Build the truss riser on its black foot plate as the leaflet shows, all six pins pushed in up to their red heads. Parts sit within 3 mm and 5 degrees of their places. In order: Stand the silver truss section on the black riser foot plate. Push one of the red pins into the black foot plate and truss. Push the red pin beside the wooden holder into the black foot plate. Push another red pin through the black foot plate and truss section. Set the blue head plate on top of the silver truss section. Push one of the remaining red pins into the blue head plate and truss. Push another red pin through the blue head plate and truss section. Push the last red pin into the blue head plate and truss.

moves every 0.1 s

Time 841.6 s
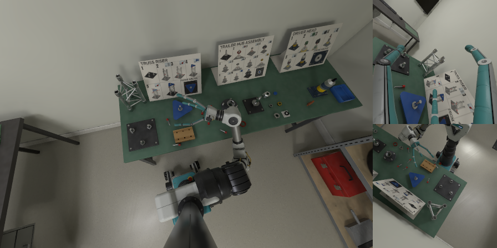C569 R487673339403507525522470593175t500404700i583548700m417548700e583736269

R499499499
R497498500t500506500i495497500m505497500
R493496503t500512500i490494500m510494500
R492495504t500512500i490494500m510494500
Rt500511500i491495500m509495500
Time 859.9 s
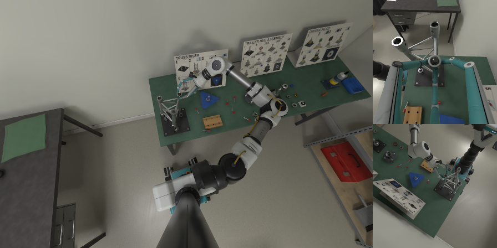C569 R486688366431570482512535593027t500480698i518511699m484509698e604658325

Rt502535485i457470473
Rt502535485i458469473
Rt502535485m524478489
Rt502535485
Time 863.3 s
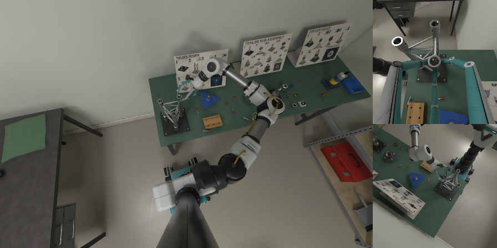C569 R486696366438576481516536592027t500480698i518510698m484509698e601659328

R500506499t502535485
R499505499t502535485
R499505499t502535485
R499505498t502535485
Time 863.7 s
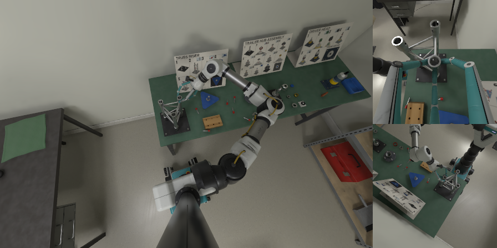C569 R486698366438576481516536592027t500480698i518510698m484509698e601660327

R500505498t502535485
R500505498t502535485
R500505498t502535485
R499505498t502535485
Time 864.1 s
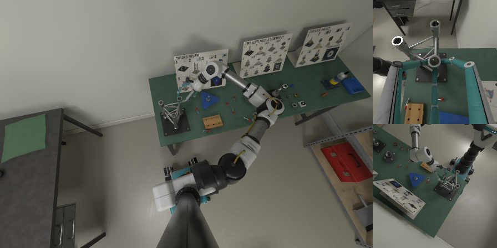C569 R486701366438576481516536592027t500480698i518510698m484509698e602661327

R499504499t502535485
R500502499t502535485
Rt502535485m518484493
R499501498t502535485
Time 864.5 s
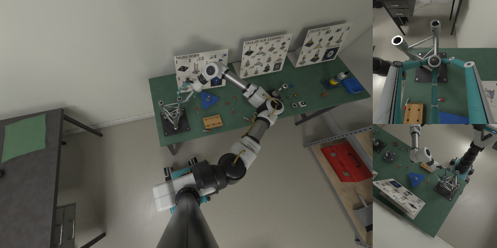C569 R487702367438576481516536592027t500479698i518509698m484508698e602661327

R499497498t502536485m518485494
Rt502536485
Rt502536485
Rt502536485
Rt502535485
R499498498t502535485
R498499498500500500500t501526491i471478485m513489496
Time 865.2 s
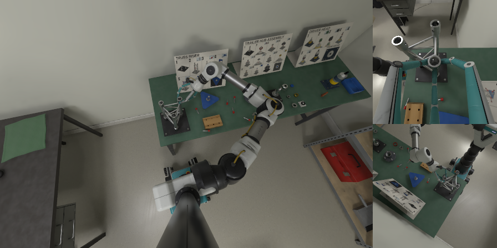C569 R487702366438576481516536592027t500479698i518510698m484508698e602661327

Rt500508498i492492497m504497499
Rt500499500i501500500m499500500
Rt500498500i501500500m499501500
Rt500498500i501500500m498501500
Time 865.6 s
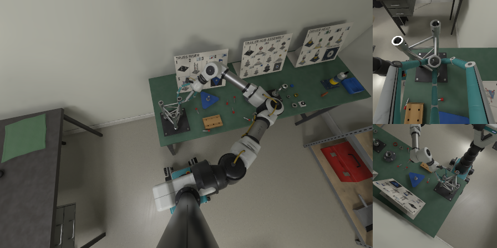C569 R486702366438576481516536592032t500477699i520512699m482510698e601661327

R499499498t500498500i502500500m498501500
Rt500494500i506502500m493504500
Rt500490500i510505500m489507501
Rt500492501m491506501
Rt500495501i504503501
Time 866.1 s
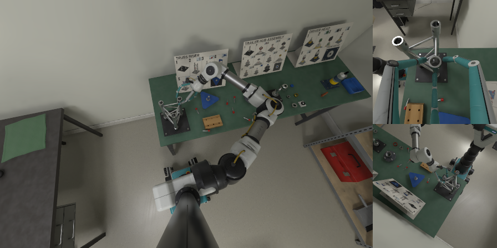C569 R486702366438576481516536592052t500467699i529516699m472516699e601661327

R500498499
R502496499
R504492500
R509485502
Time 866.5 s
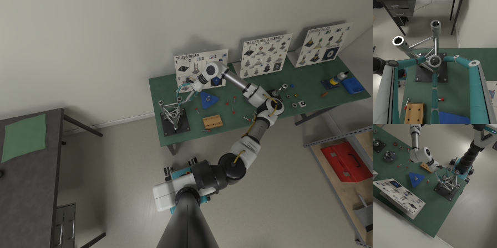C569 R487701366438576481516536592055t500466700i530517700m471517699e602661327

R514479503
R519473505
R520470505
R517473504
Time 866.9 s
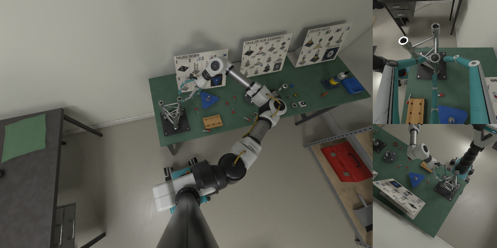C569 R492694368438576481516536592055t500466700i530517700m471517699e604659326

R512480503
R507489501
hold
R500497499
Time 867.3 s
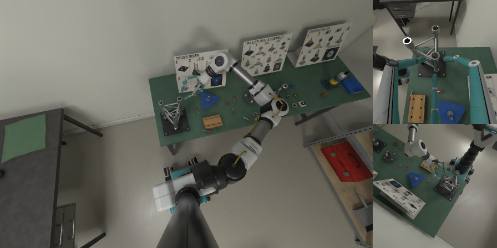C569 R495690369438576481516536592055t500466700i530517700m471517699e604657325

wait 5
R500499499
hold
hold
hold
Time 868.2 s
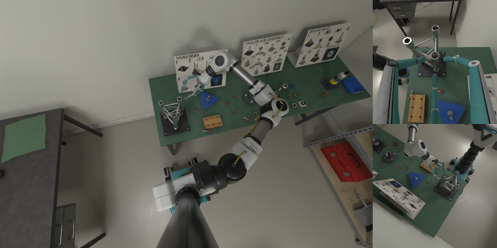C569 R496689369438576481516536592055t500466700i530517700m471517699e604657325

R500498499t500501500i499500500
R503496499500502498500t500506500i494497500m505497501
R509494499500505496500t500512500i489494500m510495501
R519496497502511491500t500512500i490494500m510494500
R528500494504518487500t500504499i495497498m505497498
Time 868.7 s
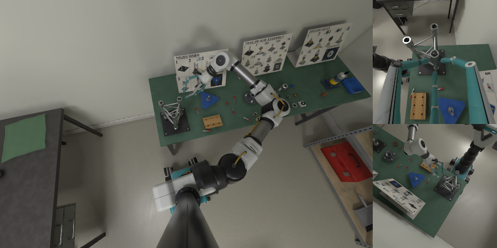C569 R498689370440578484521535591034t500477700i520512700m479512700e606656324

R535506491507525483500t500510497i488493496m512493496
R538511489509529482500t500503499i496498499m504498499
R539515488511532482500t500508498i490495498m510495498
R540516488513533484500t500496502i505503502m495503502
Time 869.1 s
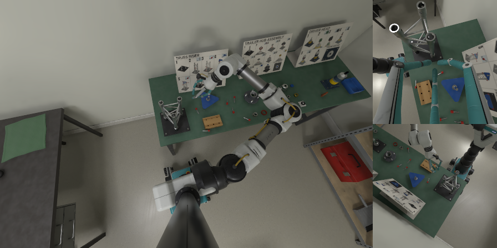C569 R511693369454589506552521583017t500484698i512507697m487507697e614652315

R541518488514535486500m495503502
R542519488515535488500
R545521488515537491500
R548523488515538493500
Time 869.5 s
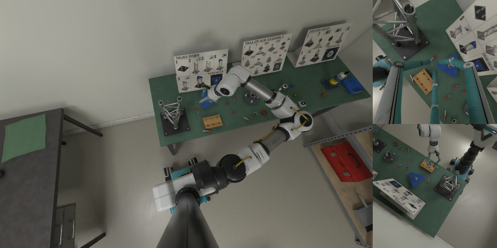C569 R526699367475590534581500558027t500480699i517510699m483510699e622650305

R552524488514540497500
R556526488513542500500
R561527489511543505500
R565529489508544508500
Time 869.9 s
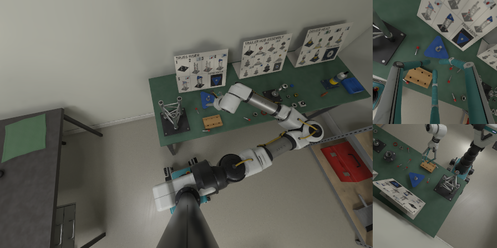C569 R545707365496584554598494516027t500480699i517510699m483510699e628650292

R570529489505545512500e520499442
R572529489502545515500e517498439
R574528491498546519500
R575528492493546522500
